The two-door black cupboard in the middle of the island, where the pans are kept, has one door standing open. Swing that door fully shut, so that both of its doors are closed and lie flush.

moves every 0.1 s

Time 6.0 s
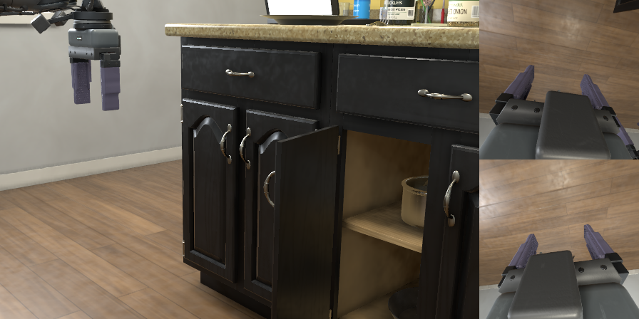C513 R433536512500600500565500424094e368486456 L417534585500600500566500425094e327492583

hold
B500497504
B499489513
B499479525
B498468538
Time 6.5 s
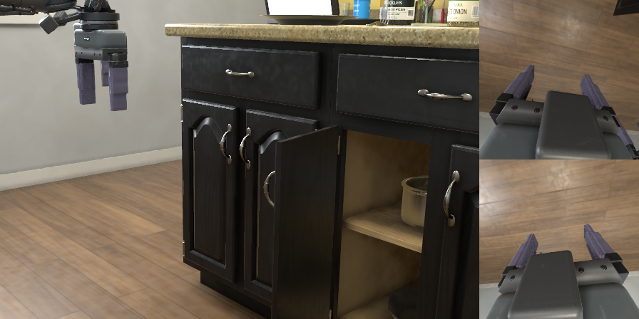C513 R438536513500600500569500428094e373486453 L417534585500600500570500428094e328492579

B498459549
B498451558
B499445566
B499440572
B499438574
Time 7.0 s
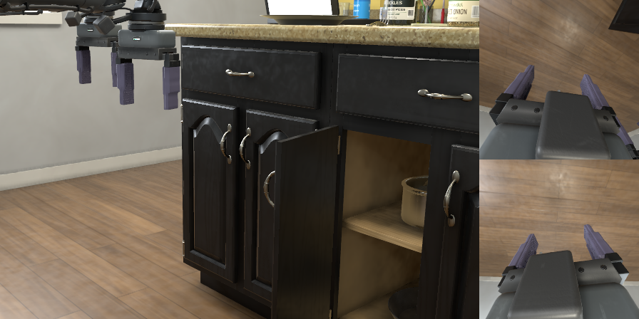C513 R459536516500600500585500447094e408486443 L421534581500600500585500447094e335492555

B499437575
B500438574
B499441570
B499446565
B499453557
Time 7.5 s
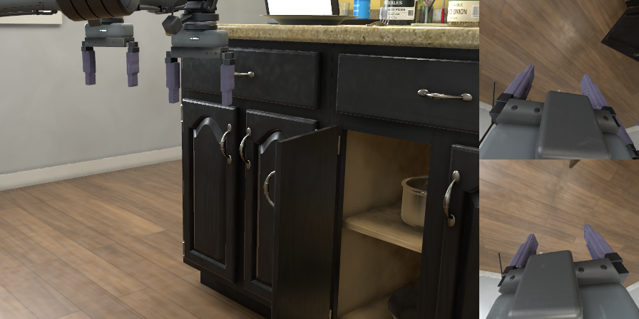C513 R480536525500600500596500471094e452486442 L427534578500600500596499471094e351492530

B499461548
B499470536
B499480524
B499491511
hold
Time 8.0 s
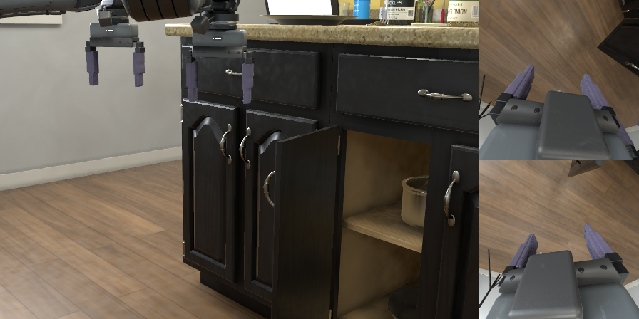C513 R488536531500600500598500481094e471486446 L430534578500600500598500481094e360492520

hold
hold
hold
hold
hold
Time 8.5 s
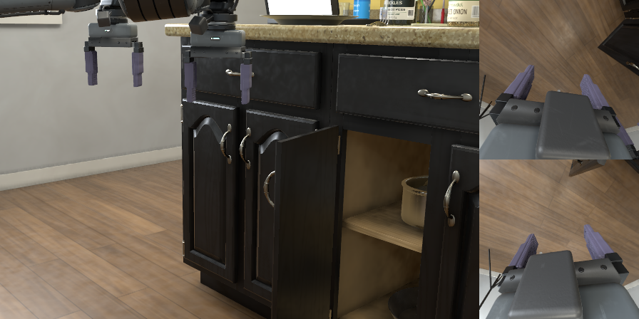C513 R487536531500600500598500481094e470486446 L429534578500600500598500481094e360492520

R503506509502506498460
R508513517504513496460
R510516521505516495460
R510516522506516494500
R510516522506516494500
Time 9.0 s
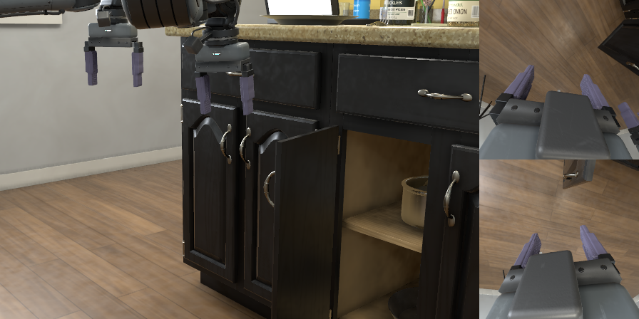C513 R492543540510599507590494457073e470489451 L429534578500600500598500481094e360492520

R511516522506517494460
R511516522506517494460
R511515521506516494460
R511515521506516494463
R511516520505517494500
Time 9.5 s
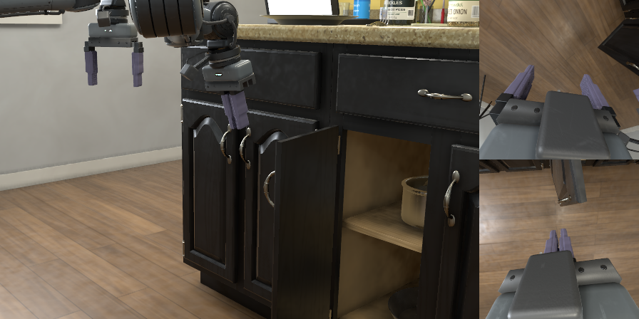C513 R498552552524596512571491430001e471492461 L429534578500600500598500481094e360492520

R512516520505517494500
R514516520506516494500
R513516519506516495500
R513516518506516495500
R516515517506516494500
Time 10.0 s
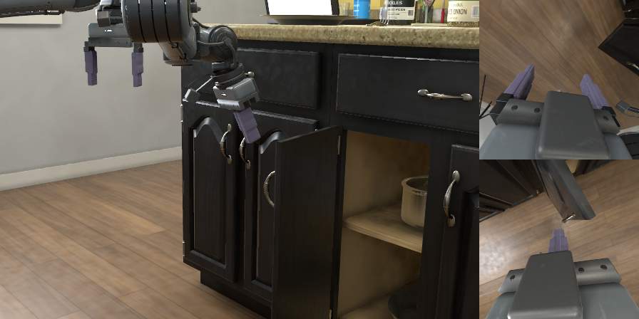C513 R506561562538592511545493411000e466494475 L429534578500600500598500481094e360492520

R518515515505517494500
R521514512505517494500
R522513509506516494500
R524510501506515494500
R525506493505513494500
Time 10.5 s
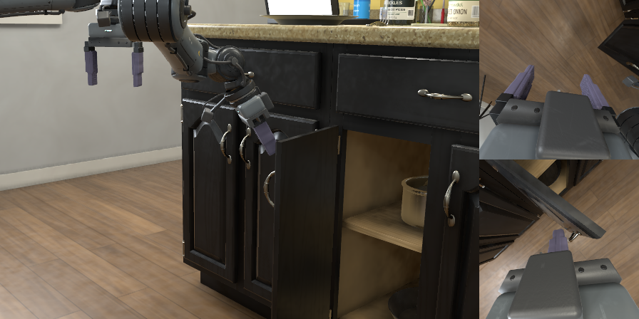C513 R519568566551586507515499401000e463494487 L429534578500600500598500481094e360492520

R526502487503504495500
R527501484502495495500
R533501481502490494500
R536501482501488494500
R539500485502488493500
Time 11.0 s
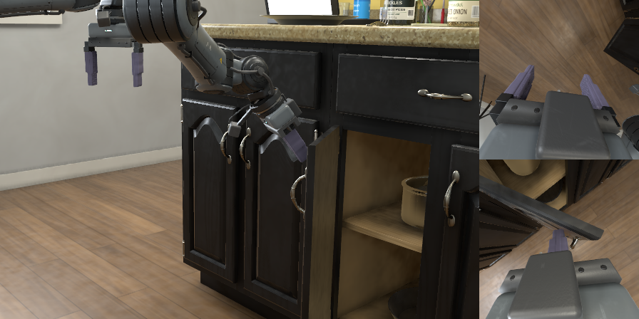C513 R535569556559580516526500404000e468494476 L429534577500600500598500481094e360492520

R540500489503487493500
R541500492503487494500
R542500495503488494500
R542500499503488494500
R541500503503488494500
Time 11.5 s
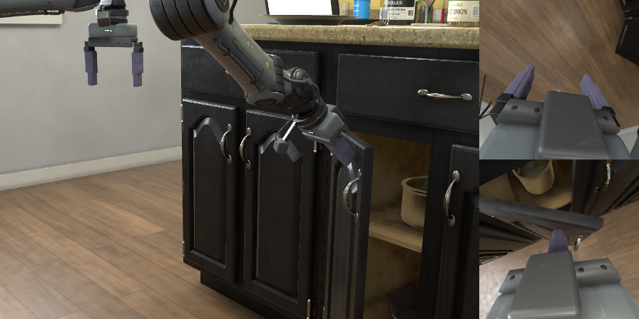C513 R558569553562571534548500412000e479492466 L429534578500600500598500481094e360492520

R540500507504488494500
R539500510504488494500
R535500512504489495500
R531500514504490496500
R526500514503491497500
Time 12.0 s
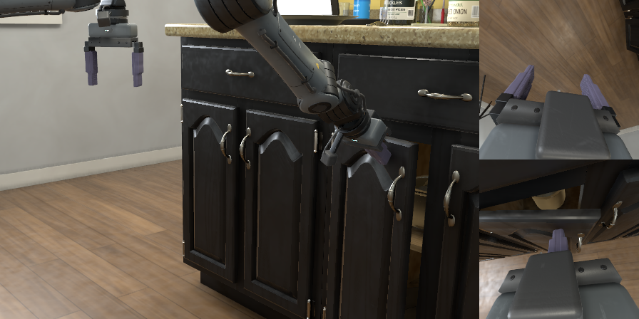C513 R577569558559562552565500424000e494488470 L429534578500600500598500481094e360492520

R523500514502492497500
R518500512502493497500
R514500510502495498500
R510501508502497499500
R508500507
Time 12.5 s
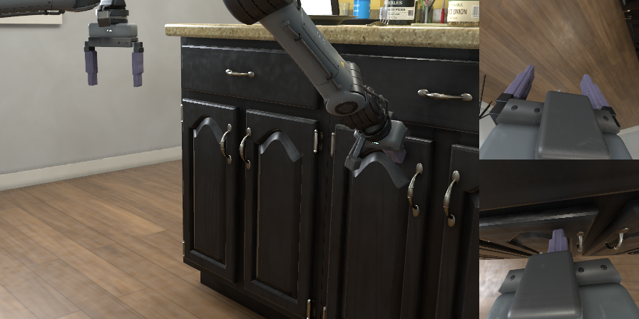C513 R586570564556557559572500431000e502485479 L429534578500600500598500481094e360492520

R504500504500499500500
R501502500500500500510
R501500501500500500505
hold
hold
